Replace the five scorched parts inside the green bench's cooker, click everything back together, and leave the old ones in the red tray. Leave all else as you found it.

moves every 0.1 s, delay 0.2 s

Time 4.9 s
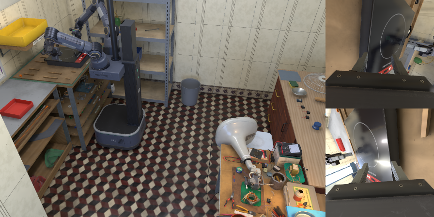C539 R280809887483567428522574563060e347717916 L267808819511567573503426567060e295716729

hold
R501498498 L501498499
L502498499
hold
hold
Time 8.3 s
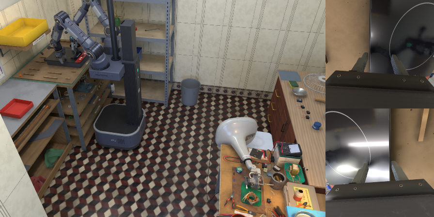C539 R279820881493596473517528594060e334703892 L269820825504596527519473594060e306703779

R500499489 L503499508
hold
hold
R499492490498499500500 L503493507
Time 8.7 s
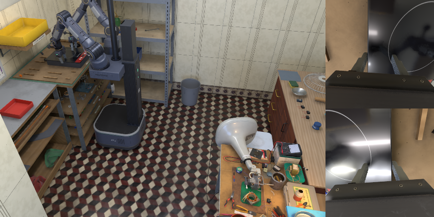C539 R279820880495597478519523596061e332702889 L269820826505597523518477596061e307703781

R499486488 L503487504
R497484479 L501485494
R496488468 L499488484
R493491458 L497491474
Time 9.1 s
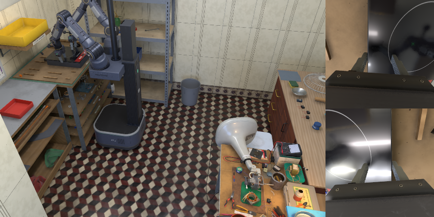C539 R279817879496597478519523596061e333701888 L268817824505597523518477596061e308701779

R493493457 L496493472
R494494461 L497493477
R496494470 L499494486
R498496481 L501496496
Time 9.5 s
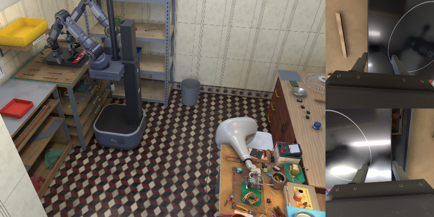C539 R276815866496597478519522596061e331699882 L266815811505597523518477596062e307698771

hold
hold
hold
R500496477 L502496492
R500496461 L502496477
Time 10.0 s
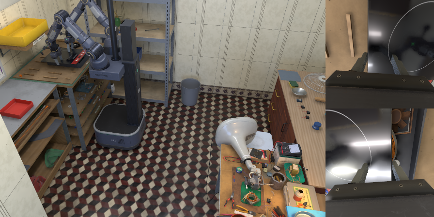C539 R276814863496597478519523596061e331699880 L265814808505597522518477596062e307698769

R500496445 L503496460
R500496438 L503496454
R500496435 L503496451
R500496435 L503496451
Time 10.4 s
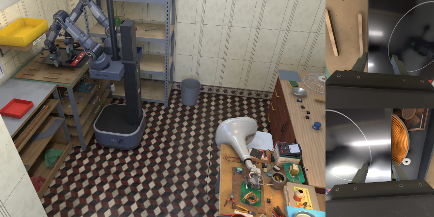C539 R276814847496597478519523596061e328697872 L265814792505597522518477596062e308696758

R500496434 L503496450
R500496434 L503496450
R500496435 L503496451
R501497435 L503497450
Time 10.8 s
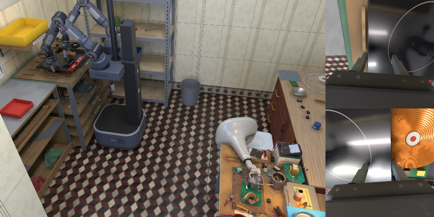C539 R276814824496597478519522596061e326697858 L265813769505597522518477596062e310695745

R500501440498500501500 L503502456
R501508447 L503509463
R500520462 L503520478
R500529479 L502529495
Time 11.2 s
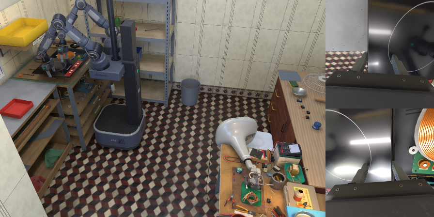C539 R276815805496598478519522596061e323700843 L265814750505597522518477596062e311696735

R500530491 L503531506
R500526493 L503527509
R500518492 L503519508
R500512493 L503513508
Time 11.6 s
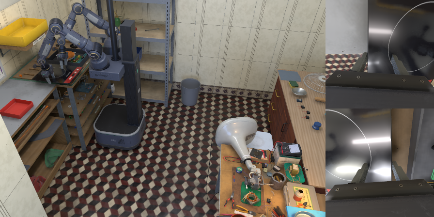C539 R276827799496597478519523596061e317708839 L265826745505597522518477596062e304703732

R500504496 L502506505
R501499501 L501500502
R501497504 L500498498
R502496507 L500496495
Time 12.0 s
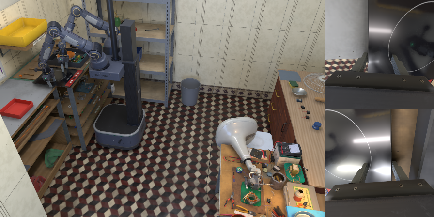C539 R276832799496597478519523596060e315710839 L265832744505597523518477596061e302706731

R502491506 L500491495
R502486503 L500485498
R501483500 L501483500
R502487501 L502486501
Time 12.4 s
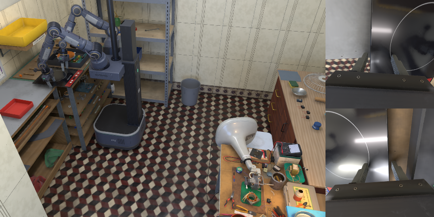C539 R276828801495597476518524595060e317708842 L265828743505597524518476595060e303705730

R501491501 L501492501
R501497501
hold
hold
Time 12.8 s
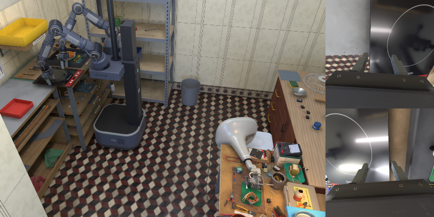C539 R276825801495597476519524595060e318706842 L265825743505597524518476595060e305703730

hold
hold
R501499502 L502498502
hold
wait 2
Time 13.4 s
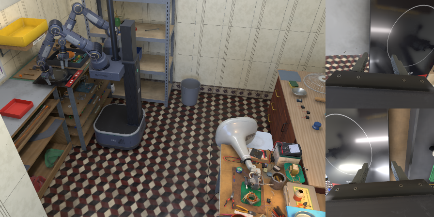C539 R276825801495597476518524595060e318706842 L265825743505597524518476595060e306702730

R501487502500500500512 L500498516501500500480
R501475505 L500498532e495498517
R500466513 L499496548502500500500
R499466523 L499495554503500500500
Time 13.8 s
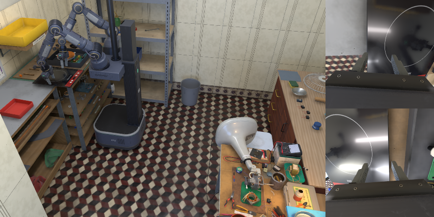C539 R276818803495597476519524595061e321703844 L265824751505597525518475595060e305702733

R497474533501500500500 L499494557503500500500
R495484540 L499494559503500500500
R495493544502500499500 L499492558503500499500
R495497546 L499491556503500499500
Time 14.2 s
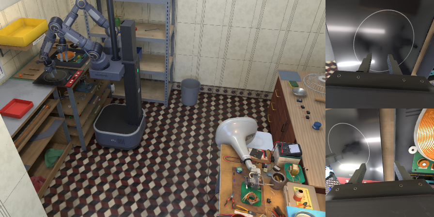C539 R275810814495597477518523595072e326696853 L264823771505596528518471594040e303701743

R495499547502500500500 L499489558503500500500
R495500546 L499490558503500500500
R495499544501500500500 L499490556503500500500
R494500545502500500500 L499490557504500499500
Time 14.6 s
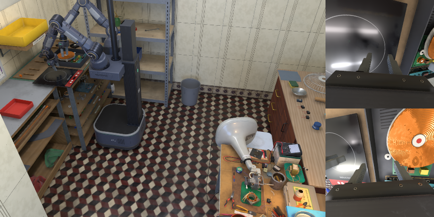C539 R272809835496598479519521596072e327696862 L263819798506594532518467593040e302701754

R494501545 L499491557504500500500
R495502545502500499500 L498493556503500500500
R495506544 L499494556503500500500
R495510542501500500500 L499496554503500500500
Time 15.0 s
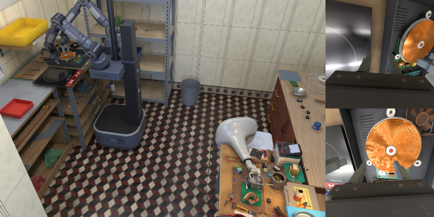C539 R270810851496598481519519596072e328698871 L263816818507593536518463591040e302703766

R497514535501500500500 L499498543503500500500
R498514527 L500499531e499509521
R499509514501500500500 L500499516
R500503505 L501499505501500500500
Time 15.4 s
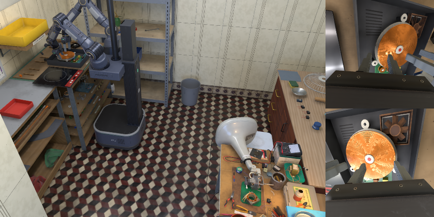C539 R268815866497598482519518597072e326702878 L262815836508592539517460590040e301707776

hold
hold
hold
hold
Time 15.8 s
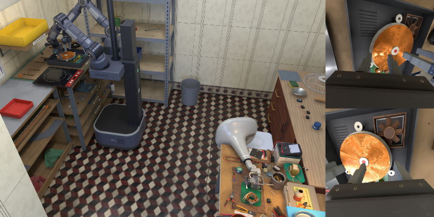C539 R268816868497598483519518597072e326703879 L262815838508591540517459590040e301707777

L500499499
R500499498 L500499498
hold
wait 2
R501504499501500500500 L501505500
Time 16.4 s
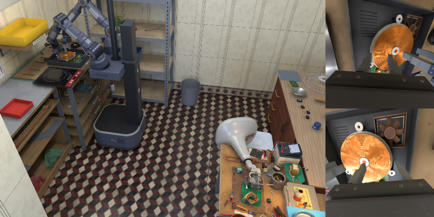C539 R268816867497598483519518597072e325703878 L262815837508591540517459590040e301707777

R501510499502500500500 L501510499
R501513499503499500500 L501512499
R501511499503499500500 L501510500
R501506495502500500500 L502506504
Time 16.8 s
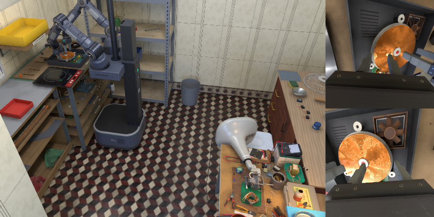C539 R268819867497599485518515597072e324704877 L262818837508591540517459590040e300709778

R500502490502500500500 L503501508
R499501488502500500500 L503498511
R499501489502500499500 L503499510
R499500489 L503498510
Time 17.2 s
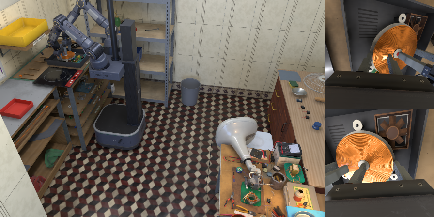C539 R268821865497599489518512598072e322705874 L263820839508592539517460590041e299710780

hold
R499500489499500501500
R499500489500500501500
L503496509
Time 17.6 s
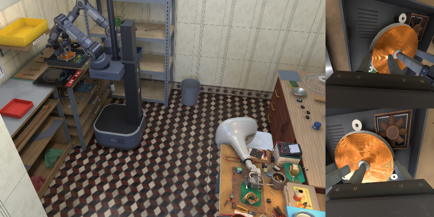C539 R268821865498600491519509598073e321704872 L262820840507592537517462591042e300710781

R499501489500499500500
R499501489500499500500 L503495509
hold
R499501488500500500500 L503494509
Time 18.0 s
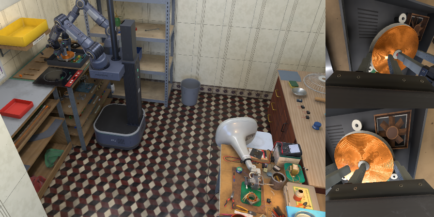C539 R268821865498600493519508598073e321704871 L262820840507593537517462591042e300710781

R499501488501500500500
hold
R499501488501499500500 L503494508
hold
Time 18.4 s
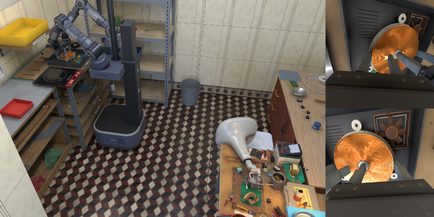C539 R268821865499600495519506598073e321704869 L262820840507593537517462591042e300710781

R499502488500499500500 L503493508
R499502488500500500500
R499502488501500500500 L503494509
hold
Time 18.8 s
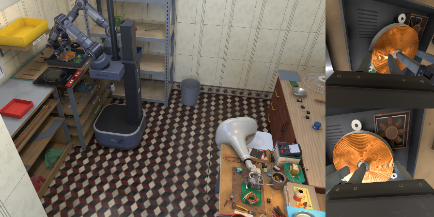C539 R268820865500600497519503598073e321704868 L262819840507592537517462591042e300710781

R499502488500499500500 L503496508
R499503488500499500500 L504496508
R499503488500499500500 L504495508
R499503488500499500500
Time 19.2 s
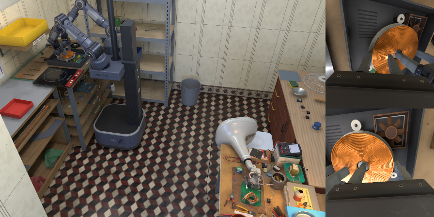C539 R268820865500600499519501598072e321704866 L262819840507592537517462591042e301709781

R499503488500499500500
R499503488500499500500 L503496509
R499503488501499500500
L503495508
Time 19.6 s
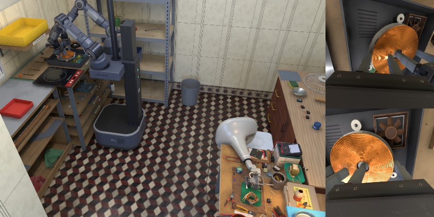C539 R268820865500600501519499598073e320704865 L262818840507592537517462591042e301709781

R499503488
R499501488
R499499489498500501500 L503495509
R499496489497500501500 L503491508
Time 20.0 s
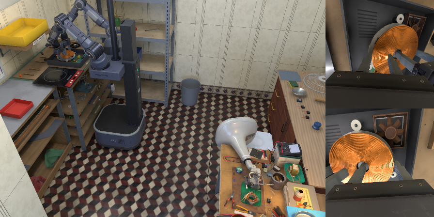C539 R268820865501600502519497598073e320703864 L262818840507592537517462591042e301709781

R499494489496499501500 L504488507503500500500
L504490508
hold
hold
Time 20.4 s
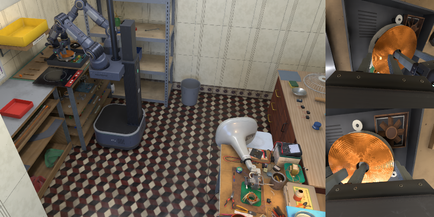C539 R267819865500600501519499598073e321703865 L262815839507592537517462591042e302707780

L504497508
R499495490 L504495507
R499487486 L505486504
R500479480 L505479498
R501481463 L505481481
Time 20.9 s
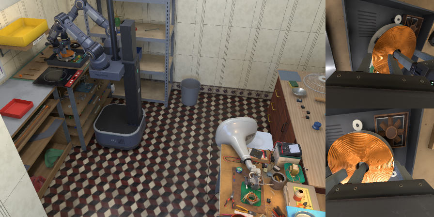C539 R268818864501600501519499598073e322702865 L262815839507592537517462591042e303706779

R502489446 L506490463
R502496434 L506496452
R502497433 L507497451
R502497432497500501500 L507496450
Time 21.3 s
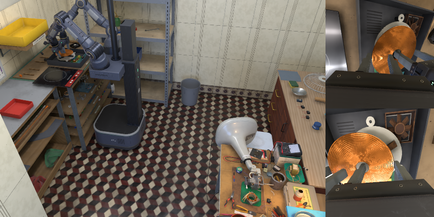C539 R268813852501600501519499598073e323699857 L263809827507592538517462591042e305700768

R503496433 L508496450
R503496432 L507497450
R503496434 L507498452
R503497434 L507498451e507497470
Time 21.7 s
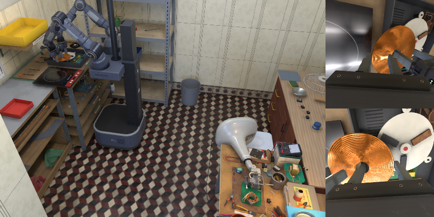C539 R269813829501600501519499598073e323700843 L264809803506592538517462591042e307696753

R503497433 L507498451
R503498436 L507500453
R503502439 L507504457
R502515457 L506517474
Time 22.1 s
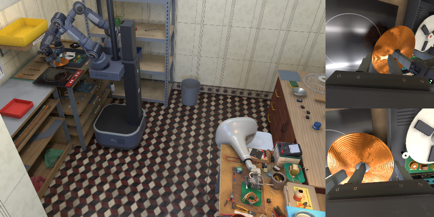C539 R271813806501600501519499598073e324704830 L265808780506592538517462591042e311695741

R501527474 L505528492
R499531487 L505533504
R499527490 L504530508
R500519491 L505522509
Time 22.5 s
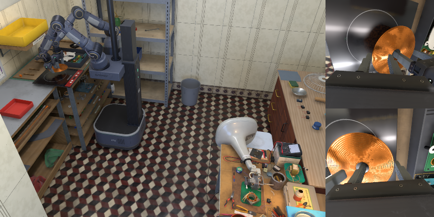C539 R271823793501600501519499598073e320711822 L266818768507592538517462591042e306700736

R500512491 L504515509
R500505492 L504508509
hold
R500498496 L503499506
